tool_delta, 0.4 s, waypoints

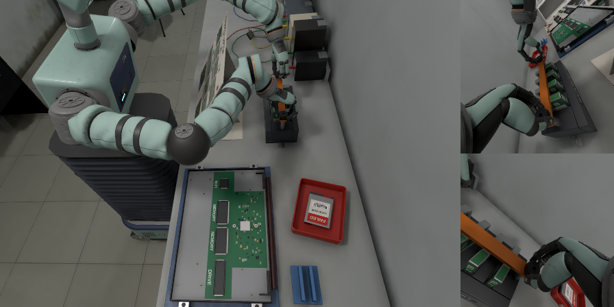R 111 633 593, 1 100 1, 98 -1 -18, 18, tips 11 22 104, 20 54 105, 4 52 105. L 117 632 790, 0 100 -1, -41 1 91, 16, tips 21 -24 104, 19 -54 105, 4 -52 104. Base. Camera 743, -8 81 58, 100 9 0

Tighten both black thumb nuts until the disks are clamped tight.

R500500500500500500485t508525491i498486495m501489495 L499501500499500501485t485476490i499513496m500508496 B500500500
